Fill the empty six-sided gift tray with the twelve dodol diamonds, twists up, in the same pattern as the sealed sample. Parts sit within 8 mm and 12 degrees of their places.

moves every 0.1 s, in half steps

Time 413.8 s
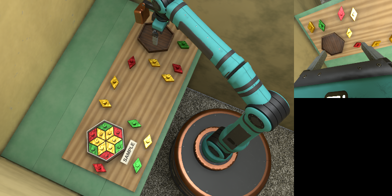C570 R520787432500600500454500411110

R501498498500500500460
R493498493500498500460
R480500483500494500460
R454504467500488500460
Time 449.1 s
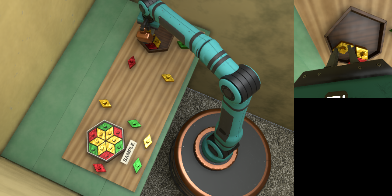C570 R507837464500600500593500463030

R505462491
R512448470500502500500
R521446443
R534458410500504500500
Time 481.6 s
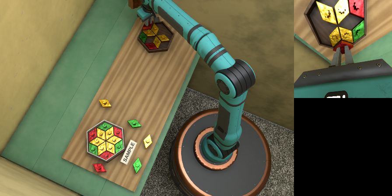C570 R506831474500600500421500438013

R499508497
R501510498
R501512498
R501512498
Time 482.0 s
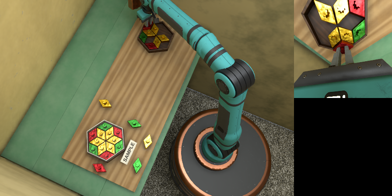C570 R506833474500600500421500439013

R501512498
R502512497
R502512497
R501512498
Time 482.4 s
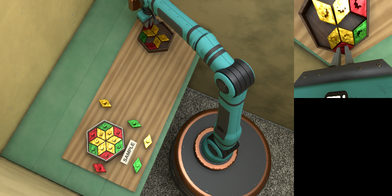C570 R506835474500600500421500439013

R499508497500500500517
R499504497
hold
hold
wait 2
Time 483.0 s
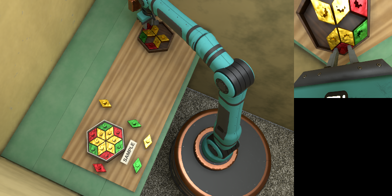C570 R506836474500600500421500439030

R502478497
R498460492
R487446468501508498500
R473448441501518498500
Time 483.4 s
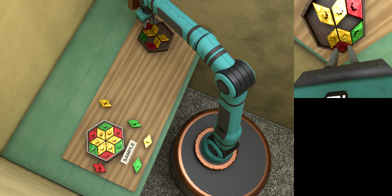C570 R505831472500600500420500440030

R458462408500528500500
R445478387502534501500
R440488372500538500500
R436494367500540500500
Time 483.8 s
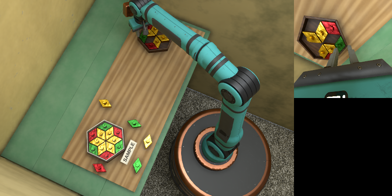C570 R496827454500600500410501457030

R437498365500540500500
R436498367499540502500
R437498365499540502500
R437496365499542502500
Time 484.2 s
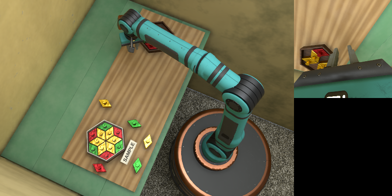C570 R486827432500600500402500479030

R437498365499542502500
R436498367500540500500
R436498367500540500500
R436498367499540502500
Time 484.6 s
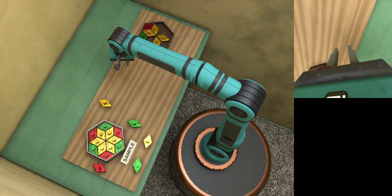C570 R475827411501600501400501502030

R436498367499540502500
R437498365499540502500
R437498365497540501500
R438498368497540501500
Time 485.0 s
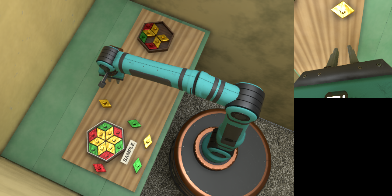C570 R464827389500600501403500525030

R440500376497538501500
R445504387500534500500
R455508409500528500500
R469512432499520502500
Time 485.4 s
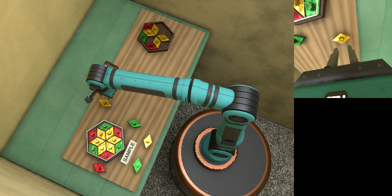C570 R455828371500600501410500543030

R482510461497512501500
R493508481
R499506494
hold
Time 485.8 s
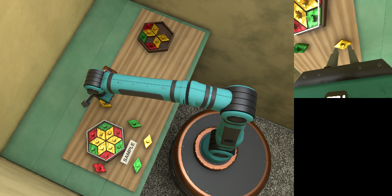C570 R454830368500600500411500546030

hold
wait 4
R503498502
hold
R503498502
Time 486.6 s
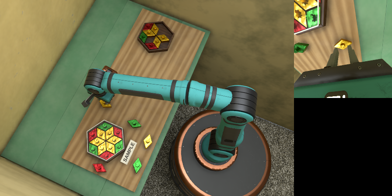C570 R454830368500600500411500546030

hold
hold
R505508503
R507518504
R507532504500502500500
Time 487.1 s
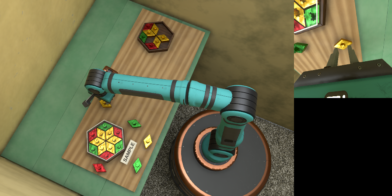C570 R454832368500600500411500546030

R505536503
R503534502
R503526499
R503514499
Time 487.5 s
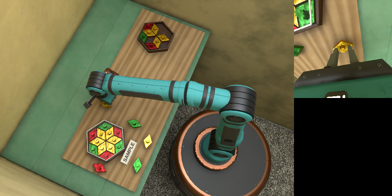C570 R455838369500600500412501547030

hold
hold
R502498501502500501481
hold
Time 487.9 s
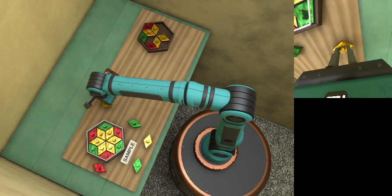C570 R455839369500600500412500547023

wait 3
R503498499500500500497
hold
hold
R502480501
R503462502
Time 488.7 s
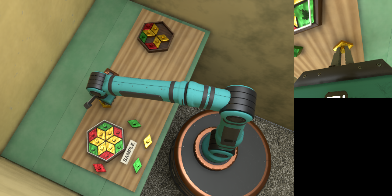C570 R455838369500600501412500547013

R509436512499496502500
R519422526499490502500
R535426554500480500500
R551440581500470500500
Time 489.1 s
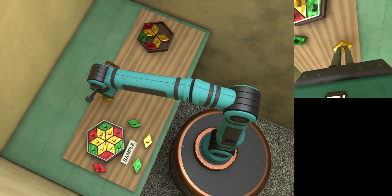C570 R458826374500600500409500541013

R564462603500462500500
R572478612500458500500
R574490616500456500500
R574496616501456498500
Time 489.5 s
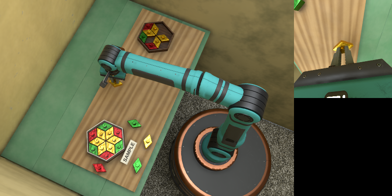C570 R469823392500600500402500518013

R574498616501456498500
R574498616501456498500
R574498616500456500500
R574498616502456501500
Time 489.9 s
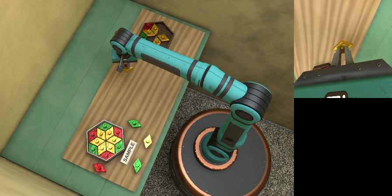C570 R481823411500600499400500493013

R574498616502456501500
R574498616503456499500
R574498616501456498500
R574500616501454498500
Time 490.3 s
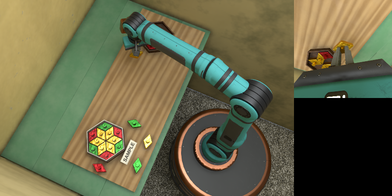C570 R493823430500600499405500468013

R574500616501454498500
R573502615502456501500
R567508605502460501500
R558518592502466501500
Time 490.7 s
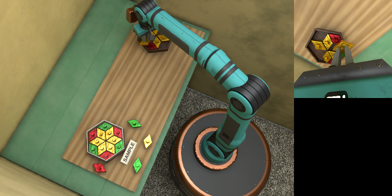C570 R504824448499600499416499446013

R544528567501474498500
R529534541501484498500
R515530518
R506522506
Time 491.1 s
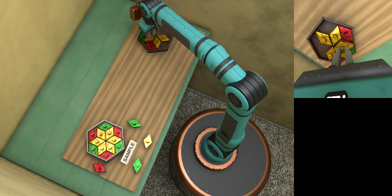C570 R509829456500600499421500439013

hold
R501504498
hold
hold
R499498497
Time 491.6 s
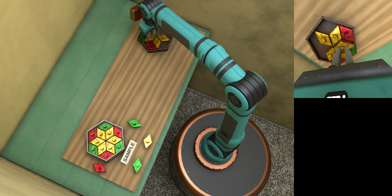C570 R509830456500600500421500439013

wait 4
R500498496
hold
hold
R500496496
hold
hold
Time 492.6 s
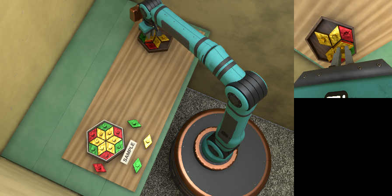C570 R509831455500600500421500439013

R499500497
R499504497
R499508497
R502510497
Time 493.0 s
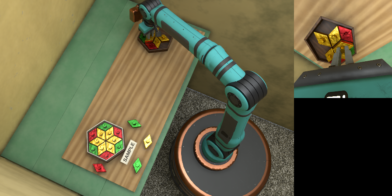C570 R508832455500600500421500439013

R502512497
R502512497
R501512498
R501512498
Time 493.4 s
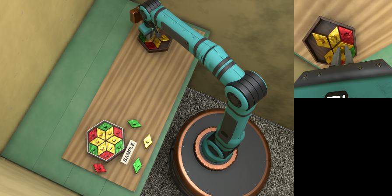C570 R509834455500600500421500439013

R501512498
R501512498
R499508497502498501517
R499504497
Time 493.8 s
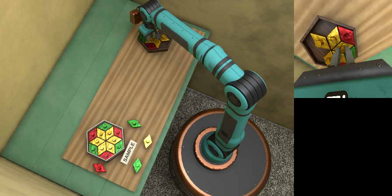C570 R509836455500600500421500438027

hold
R502498497500500500500
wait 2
R501480498
R500462493500502500500
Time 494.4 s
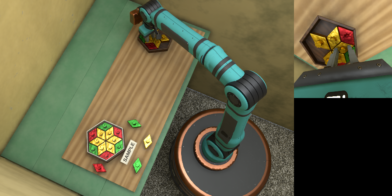C570 R509837455500600500421500438030

R496448469500508500500
R492448441500514500500
R488460406500522500500
R483474382500528500500
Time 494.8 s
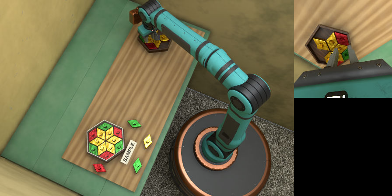C570 R507829448500600500418500443030

R482488365500532500500
R481494359500534500500
R482496357500536500500
R479498358500536500500
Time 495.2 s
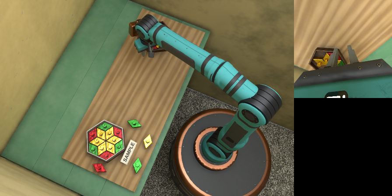C570 R504827426500600500408500460030

R479498358500536500500
R480498356499534502500
R482498357499534502500
R482498357499534502500
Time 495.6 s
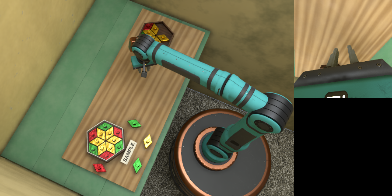C570 R500827403500600501402500479030

R481498359497536501500
R479498358497536501500
R479498358497536501500
R479498358498534499500
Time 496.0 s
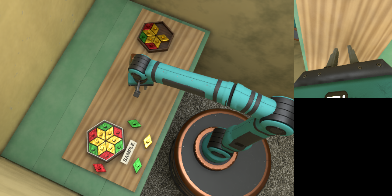C570 R497827380500600501400500499030

R479498358500534500500
R481500359499534502500
R483502367499532502500
R486504381497530501500
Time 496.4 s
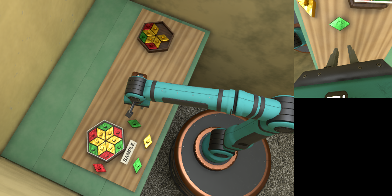C570 R494827359500600501401500516030

R488508406497524501500
R489510430497518501500
R493510458
R496508479
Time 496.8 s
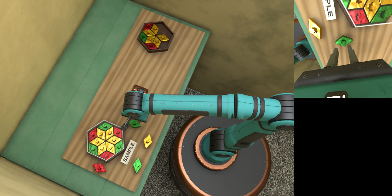C570 R491829344500600501405500530030

R500506493
hold
hold
hold
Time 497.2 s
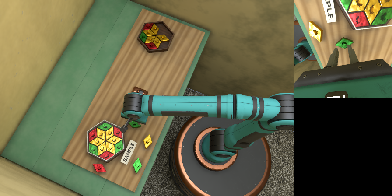C570 R491830343500600500405500530030

hold
hold
hold
R503500502
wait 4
R499508502500502500500
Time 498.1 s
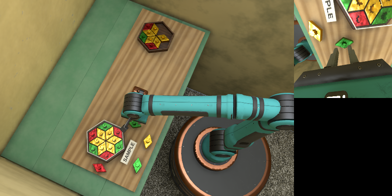C570 R491831343500600500405500530030

R494518501500506500500
R494532501500508500500
R496536500500508500500
R500534500500506500500
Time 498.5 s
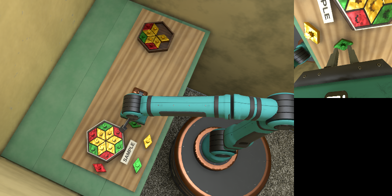C570 R490834343500600500406500533030

R500524500
R502514501500502500500
hold
hold
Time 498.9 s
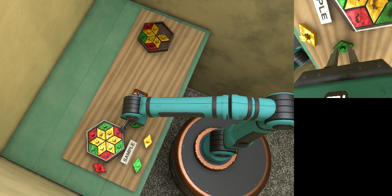C570 R490838343500600500406500535030

R503498499500500500481
hold
hold
hold
hold
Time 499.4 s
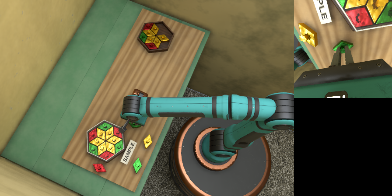C570 R490839343500600500406500535013

R500498500500500500497
hold
hold
R503480499
R503458502
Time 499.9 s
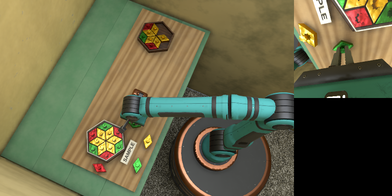C570 R490838343500600500406500535013

R508432517500496500500
R515418537500490500500
R527426571500480500500
R537444600500472500500
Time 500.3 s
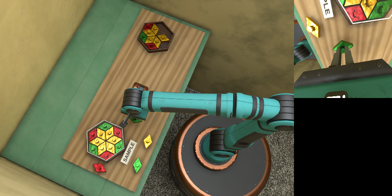C570 R492827348500600500405500531013

R544468623500466500500
R548484633500462500500
R549492638502462501500
R551496639502462501500
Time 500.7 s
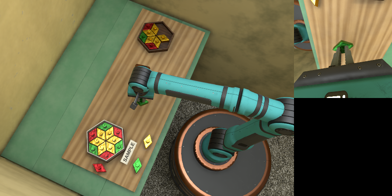C570 R498823366500600499401500514013

R551498639502462501500
R551498639503462499500
R549498638503460499500
R551498639503460499500
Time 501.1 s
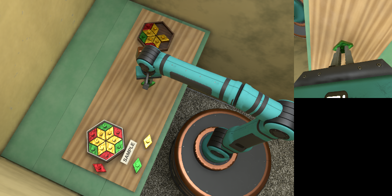C570 R507823392500600499401500489013

R551500639503460499500
R551500639503462499500
R549500638503462499500
R549500638503462499500
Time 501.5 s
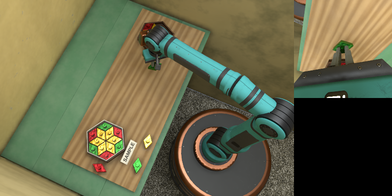C570 R515823414500600500405500468013

R549500638501462498500
R550502636500462500500
R546508627500464500500
R542518615502468501500
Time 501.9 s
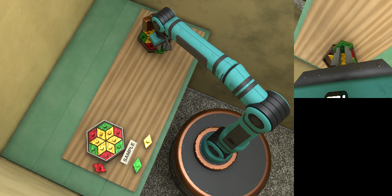C570 R523823436500600499414499448013

R532528585503476499500
R520536555503484499500
R510532525
R504524509
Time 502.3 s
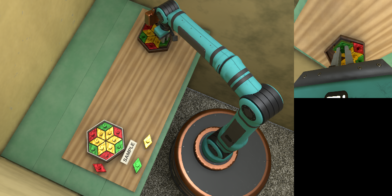C570 R527828448500600500421499439013

R502512501
R501506498
hold
hold
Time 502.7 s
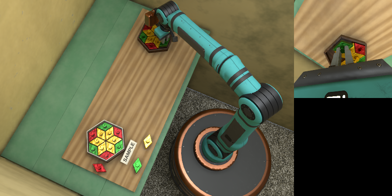C570 R527830448500600500421500439013

hold
hold
hold
hold
R500496496
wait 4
R499500497
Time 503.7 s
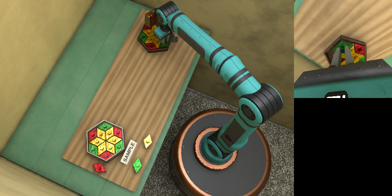C570 R527830448500600500421500439013

R499504497
R499508497
R501512498
R501512498
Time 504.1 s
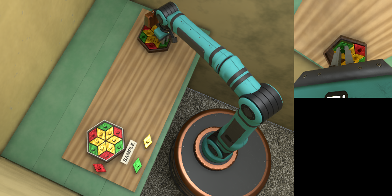C570 R527832448500600500421500439013

R501512498
R501512498
R501512498
R501512498
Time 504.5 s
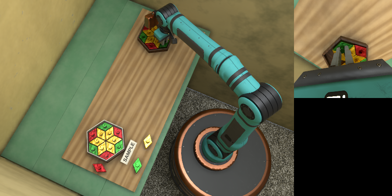C570 R527834448500600500421500439013

R501512498
R501510498500500500517
hold
hold
